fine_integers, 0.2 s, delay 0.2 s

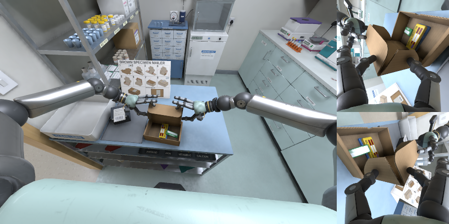R 533 -35 1029, 5 86 -50, 25 47 85, 65, tips 0 -43 145, 23 96 135, 0 40 146, -23 96 135. L 546 154 1024, -5 -86 -51, -19 50 -84, 70, tips 0 42 144, 23 -94 136, 0 -46 146, -23 -94 136. Base. Head 5 52. Camera 130 7 1547, 62 5 -79, 8 -100 0
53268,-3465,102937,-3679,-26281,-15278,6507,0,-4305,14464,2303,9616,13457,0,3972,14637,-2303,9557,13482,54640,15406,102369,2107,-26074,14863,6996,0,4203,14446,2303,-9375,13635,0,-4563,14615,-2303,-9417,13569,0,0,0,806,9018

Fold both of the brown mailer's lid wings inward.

53905,-4563,103755,-5180,-23143,-18158,6208,0,-4117,14459,2303,9668,13411,0,3826,14637,-2303,9511,13537,55344,16280,103208,3740,-23007,17562,6917,0,4176,14459,2303,-9840,13276,0,-4202,14616,-2303,-9812,13271,7,-14,-2,778,9001
